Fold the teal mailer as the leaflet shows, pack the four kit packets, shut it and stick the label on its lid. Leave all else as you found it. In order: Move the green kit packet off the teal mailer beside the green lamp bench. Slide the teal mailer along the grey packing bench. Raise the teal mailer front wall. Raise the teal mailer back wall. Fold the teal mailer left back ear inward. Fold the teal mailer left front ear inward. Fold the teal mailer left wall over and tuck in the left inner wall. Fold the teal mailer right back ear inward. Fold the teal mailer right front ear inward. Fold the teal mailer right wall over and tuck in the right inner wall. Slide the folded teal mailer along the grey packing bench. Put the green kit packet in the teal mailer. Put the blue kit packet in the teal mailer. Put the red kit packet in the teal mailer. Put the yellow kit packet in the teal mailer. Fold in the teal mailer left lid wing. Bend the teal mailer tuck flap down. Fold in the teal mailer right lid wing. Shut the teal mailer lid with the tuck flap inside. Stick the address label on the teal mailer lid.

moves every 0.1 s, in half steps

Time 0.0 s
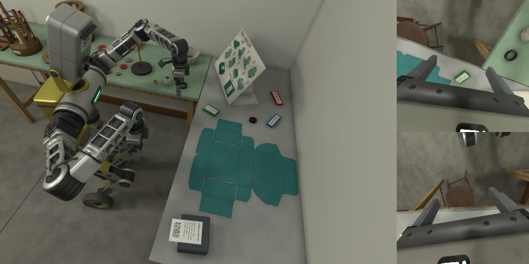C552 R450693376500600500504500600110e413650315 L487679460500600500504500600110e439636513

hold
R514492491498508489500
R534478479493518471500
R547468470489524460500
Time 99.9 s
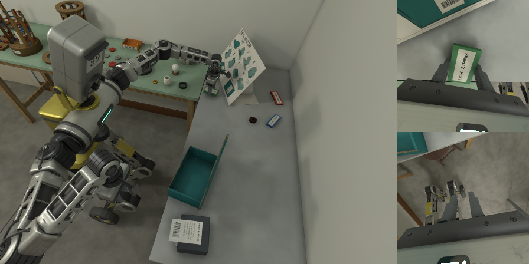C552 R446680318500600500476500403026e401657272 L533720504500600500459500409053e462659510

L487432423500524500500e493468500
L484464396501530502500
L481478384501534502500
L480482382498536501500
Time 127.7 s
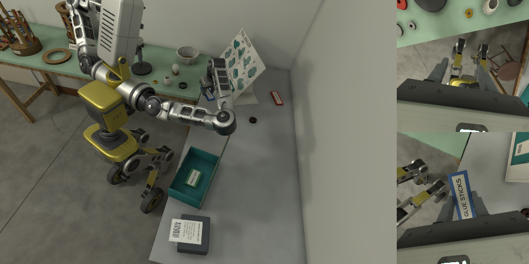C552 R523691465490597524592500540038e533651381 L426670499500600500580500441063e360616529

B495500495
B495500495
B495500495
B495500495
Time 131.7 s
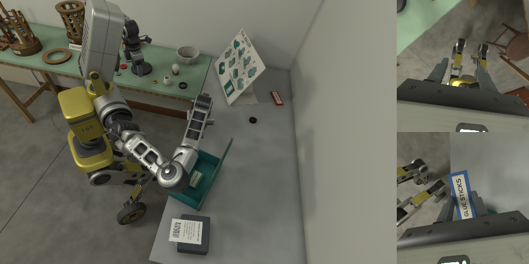C552 R511691401500597526600500501038e488652320 L435670471500600500551500414063e386616525

B498500426
B498500427
B498500430
B498500436
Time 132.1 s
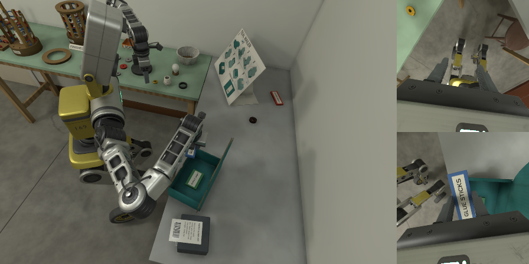C552 R504691376506597526598500479038e463652302 L446670461500600500531500405063e411616524

B498501444
B498501454
L498500501 B499500465
R501500502 B500499477
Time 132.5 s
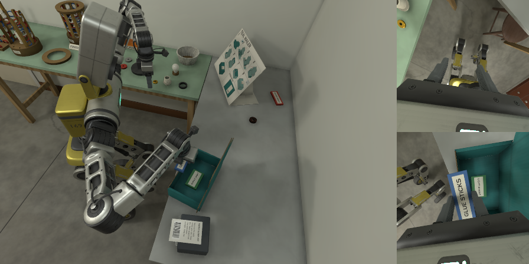C552 R497691361509597524594500465038e445652294 L452670454500600500516500401063e426616521

B500500489
R502500503 L499500503
hold
R500500500
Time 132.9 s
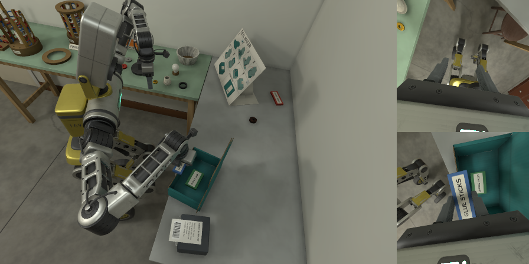C552 R496691360510597524593500463038e443651293 L452670453500600500514500401063e427616521

hold
hold
hold
R528518499
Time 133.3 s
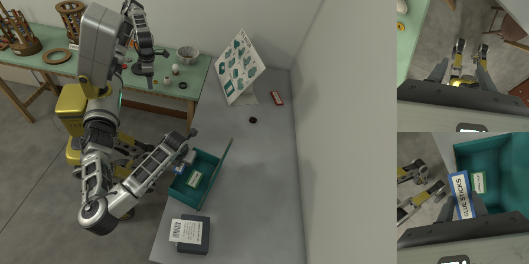C552 R497691359510597524593500463038e443651293 L452670453500600500514500401063e427616521

R557534497
R567540498
R561536499
R538522500
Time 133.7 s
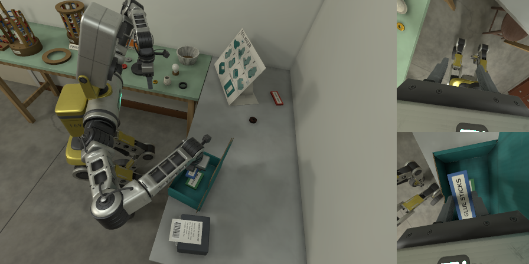C552 R510699359509597524593500463038e451649297 L452670453500600500514500401063e427616521

R513508499
hold
hold
R504532495500510500500
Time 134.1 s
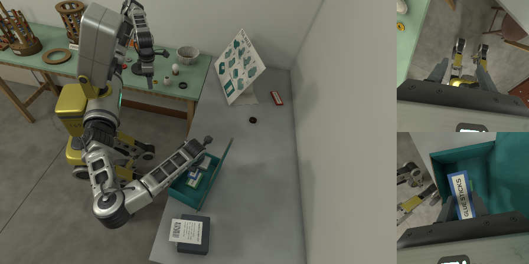C552 R511700359510597524593500462038e451649297 L452670453500600500514500401063e427616521

R508566490500518500500
R505582492500512500500
R501578497
R500560500
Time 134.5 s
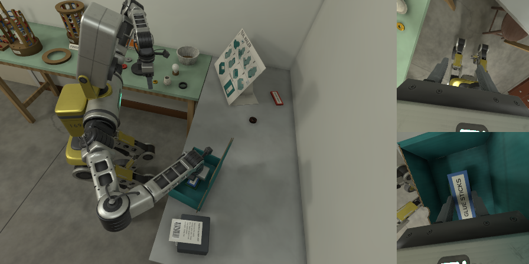C552 R512717357511597523590500455038e452654297 L452670453500600500514500401063e427616521

R500540500
R500518500e502512499
R500504500
hold
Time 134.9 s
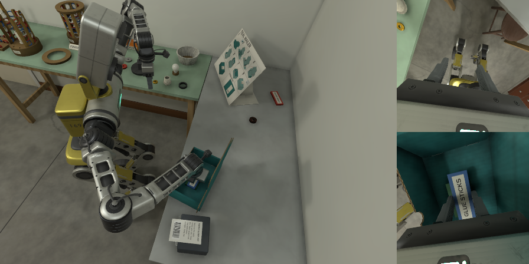C552 R512721357512597523590500456038e453656297 L452670453500600500514500401063e427616521

hold
R500500500500500500512
hold
hold
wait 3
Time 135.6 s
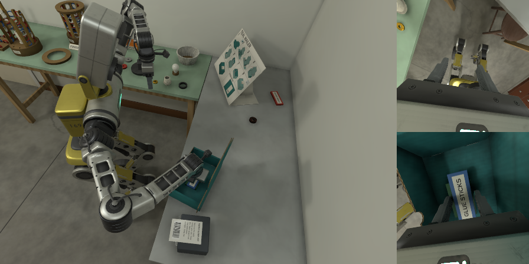C552 R512721357512597523590500456050e453656297 L452670453500600500514500401063e427616521

R500474500
R500428500
R496398500499506503500
R492394503499512506500
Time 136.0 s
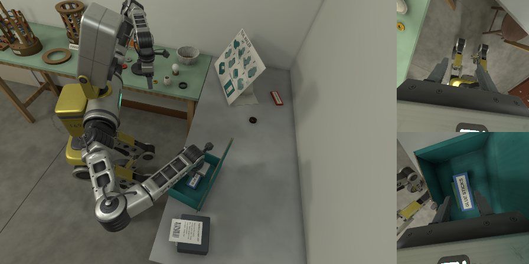C552 R511705357511597523588501453050e451653296 L452670453500600500514500401063e427616521

R485406507496526509500
R475424509492544514500e506460513
R467436511491554515500e506456517
R465440513491556515500
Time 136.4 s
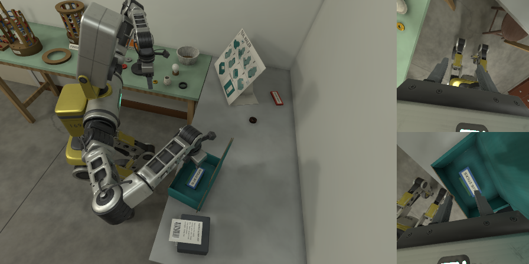C552 R505688360508599514567505426050e452645299 L452670453500600500514500401063e427616521

R465440513491558515500
R467438511490558514500
R467440511487558513500
R467440511488558510500
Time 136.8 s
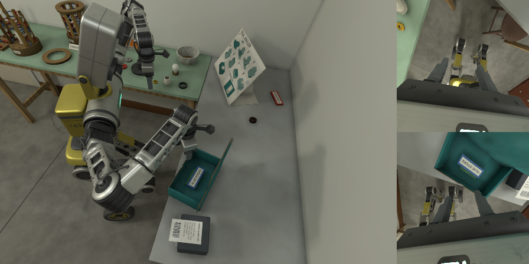C552 R498674362502600503528503404050e454637304 L452670453500600500514500401063e427617521

R473454510490546506500e497458521
R486478504495522503500e498476511
hold
R502502499
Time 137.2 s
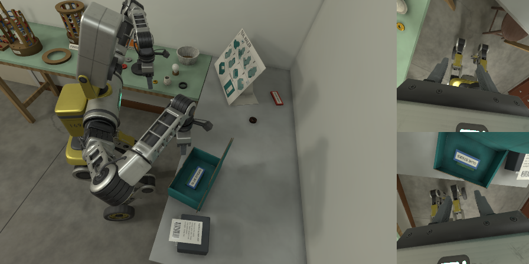C552 R495670363500600500513500401050e454631306 L452670453500600500514500401063e427616521

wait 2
B500500501
B500500508
B500500520
R501500502 B499500534
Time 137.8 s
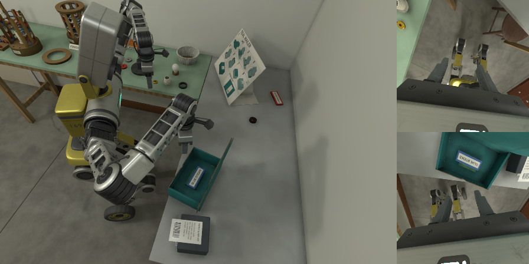C552 R496670366500600500516500401050e457631308 L451670454500600500517500401063e424616521

B499500547
L498500501 B499500558
R501500502 B499500566
B499500570
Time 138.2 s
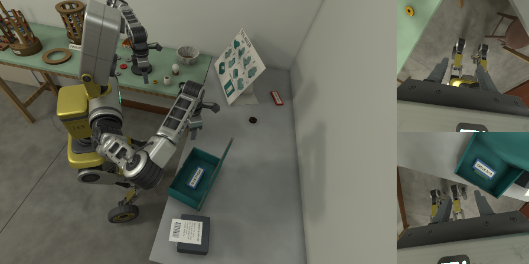C552 R503670384500600500533500406050e474631320 L443670463500600500534500406063e405616525

B499500571
B499500570
B498500565
B498500558
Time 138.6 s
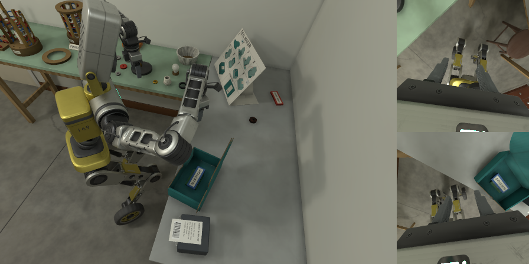C552 R507670407500600500552500415050e491631338 L431670472500600500553500415063e381616524

B499500548
B500500535
B500500521
R499500498 B501500510
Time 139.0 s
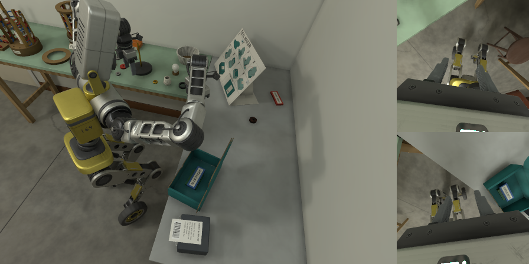C552 R507670420500600500562500421050e499631350 L424670475500600500562500422063e368616521

R500500496 L502500499 B509500511
B523500524
R503502505 L502502503 B538501540
B549502553
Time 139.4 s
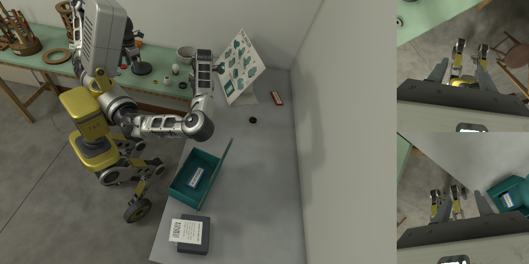C552 R513670433500600500567500426050e511631363 L427670482500600500568500426063e368616525

B555503559
B556503560
B551503555
B542502546
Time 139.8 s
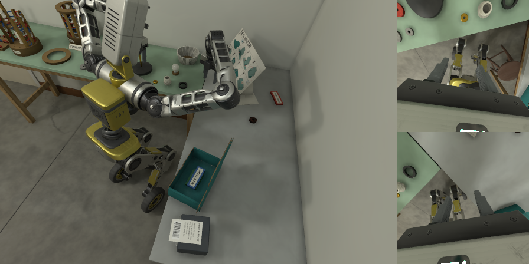C552 R525670471500600500579500439050e535631401 L432670504500600500580500440063e366616535

B529501532
B513500516
B501500510
R498498494 B497500521
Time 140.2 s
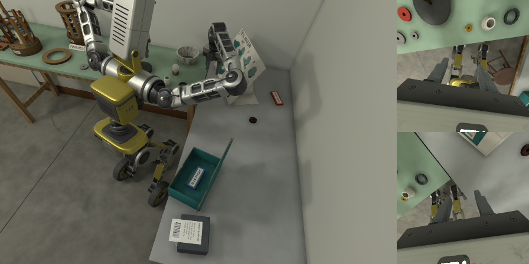C552 R527670484500600500583500445050e542631416 L431670511500600500584500445063e364616537

B497500539
R500500504 B497500552
B497500554
B498500547
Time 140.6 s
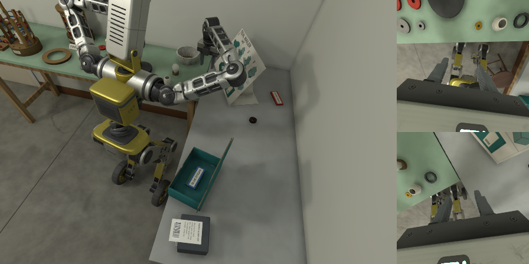C552 R520670497500600500590500457050e544631431 L421670510500600500591500458063e351616527

B499500532
hold
R501500497
hold
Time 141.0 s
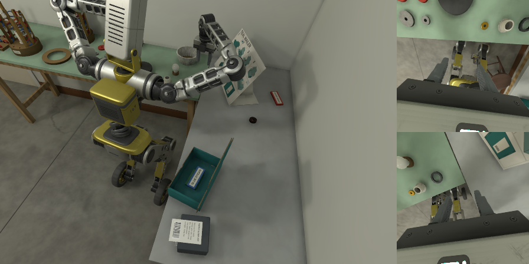C552 R516670502500600500593500462050e545631438 L417670510500600500593500463063e346616522

hold
R500500500
hold
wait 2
R500506500 L500506500
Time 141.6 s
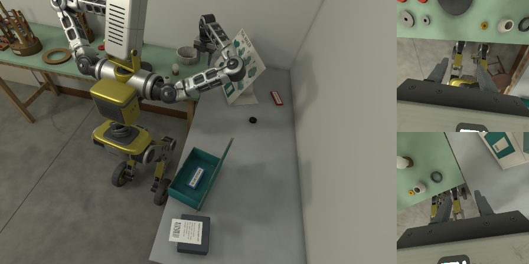C552 R517670502500600500593500462050e545631437 L417670510500600500593500463063e346616522

R500520500e500518500 L500520500e500518500
R500534500e500536500 L500534500e500536500
R500540500e500542500 L500540500e500544500
R500534500e498538501 L500534500e499538498
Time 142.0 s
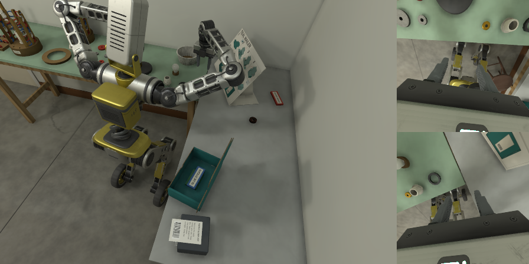C552 R517678502500600500593500462050e545638437 L417678510500600500593500463063e346623522

R500522500e498524501 L500522500e499524498
L500506500
R500500500
hold
hold
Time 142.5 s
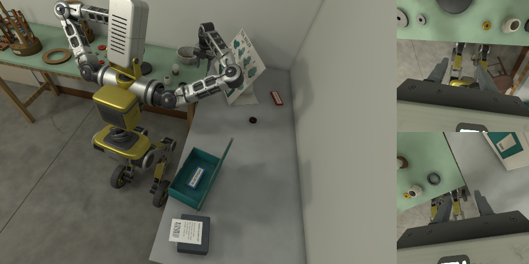C552 R517679502500600500593500462050e545641437 L417679510500600500593500463063e346626522

R549504488500500500460
R601506476502502499460
R619508472502502499460
R617506471501500497483
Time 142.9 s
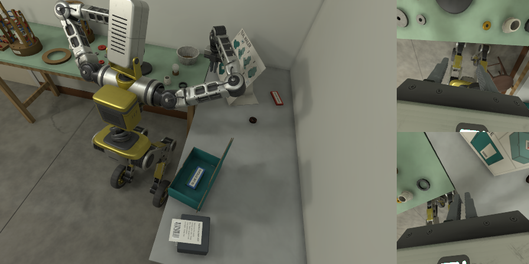C552 R534680498500600501592500461006e548648430 L417679510500600500593500463063e346626522

R615502465e509532466
R614500459e505526466
R611496451e505524473
R608494446497500499500e502520473
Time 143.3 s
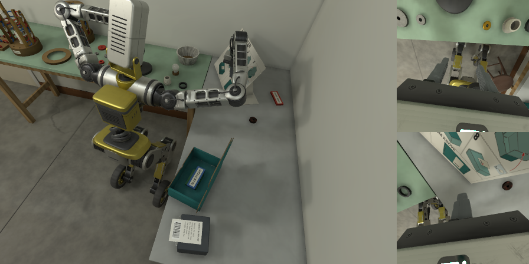C552 R559680489501600501592500461000e550655423 L417679510500600500593500463063e346626522

R606492443499500498500e499510477
R606494443501500497500e497504481
R611500447503504493500e500510488
R615506453507508489500
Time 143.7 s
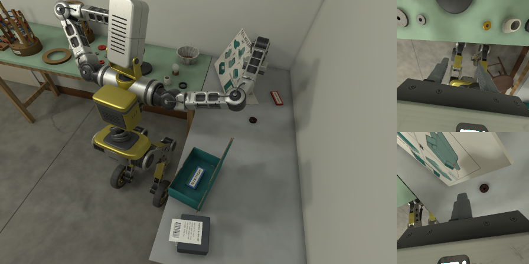C552 R582679476502600502592499460000e550657419 L417679510500600500593500463063e346626522

R618516466511510484500
R619526479515514479500
R618538499520522471500
R616548514528526466500
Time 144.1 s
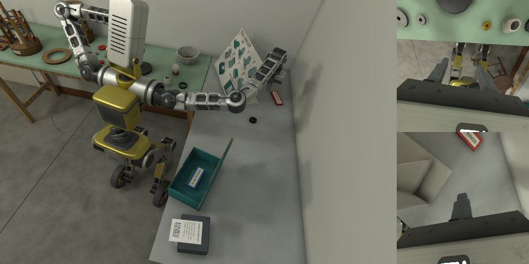C552 R607685471517598512586491449000e550661419 L417679510500600500593500463063e346626522

R609556530536528463500
R599562541542530462500
R586562545545530462500
R572560547549528465500
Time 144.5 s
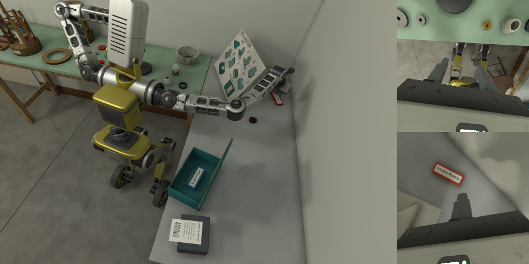C552 R629699479547583531569488428000e551669415 L417679510500600500593500463063e346626522

R564558545551526465500
R555552541550524466500
R532530527532514480500
R509508514512502493500
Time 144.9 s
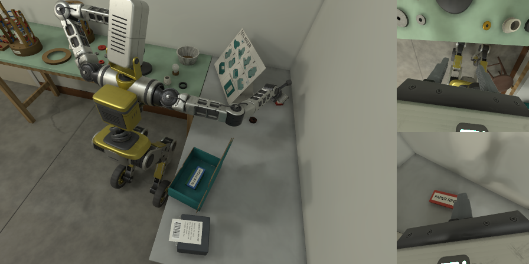C552 R640710486568559544554499416000e550674413 L417679510500600500593500463063e346626522

R499498506
hold
R505504504
R525518517e510490534
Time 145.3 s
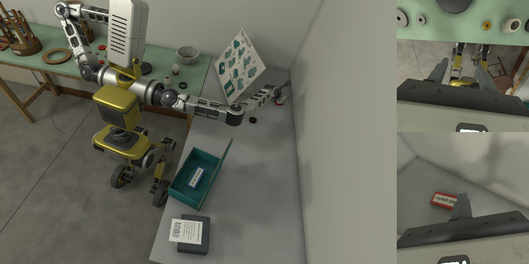C552 R641710487569557545555500416000e551674413 L417679510500600500593500463063e346626522

R544534532e515490569
R550542537
R546544532
R528542518502500499500
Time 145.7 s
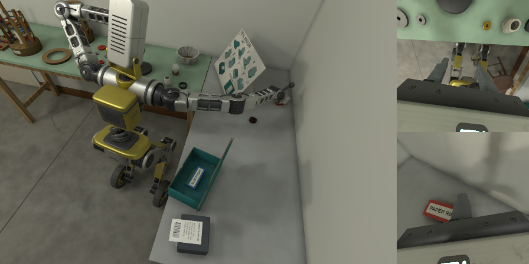C552 R651718494568558545555500416000e553673431 L417679510500600500593500463063e346626522

R506540506
R483522492
R463508486
R454500487
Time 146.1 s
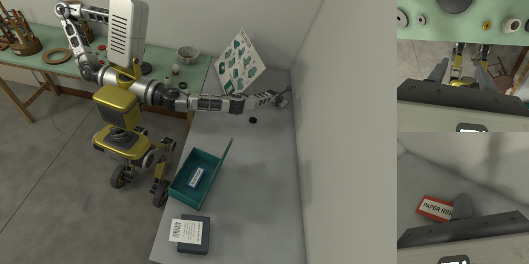C552 R648724493569557545555500416000e553674428 L417679510500600500593500463063e346626522

R451502491
R451504498
R454504503
R472504504
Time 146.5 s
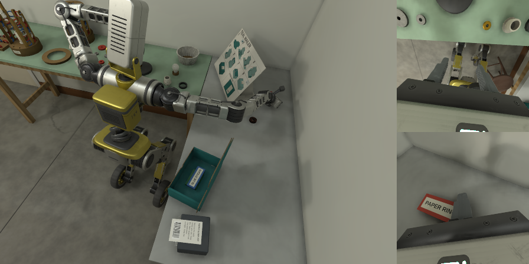C552 R637723492569557545555500416000e552675417 L417679510500600500593500463063e346626522

hold
hold
hold
R500480500495488503540
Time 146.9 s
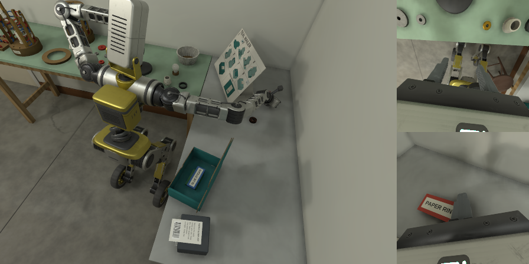C552 R636723492568557545556500417000e551675416 L417679510500600500593500463063e346626522

R500456500490472506540
R492454503490462506540
R482472505491456508540
R477480505491450508532
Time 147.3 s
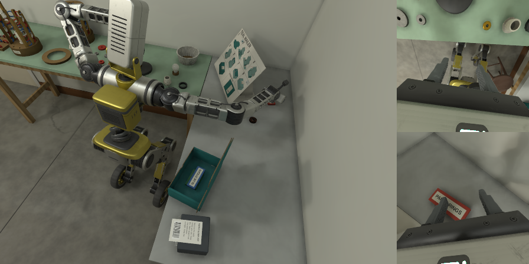C552 R634715493549565559577499437072e551674415 L417679510500600500593500463063e346626522

R471478507493442504500
R465476508495438503500
R465474508498438504500
R469476508501446502500
